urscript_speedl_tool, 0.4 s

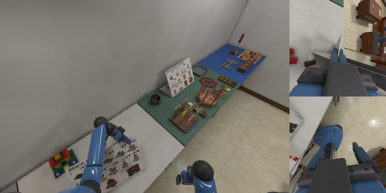R 221 774 122, 0 100 0, 100 0 -3, 94. L -101 784 339, 64 75 -14, 42 -50 -76, 7. Base. Camera 1025, 0 73 68, 100 0 0

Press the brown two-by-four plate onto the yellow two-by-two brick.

speedl(in_tool([0.000, 0.000, 0.000, 0.00, 0.00, 0.00]), a=5) # right
rq_move(0) # right
speedl(in_tool([0.005, 0.004, -0.005, 0.00, -0.01, -0.02]), a=5) # left
rq_move(253) # left
set_base([0.000, 0.000, 0.000])
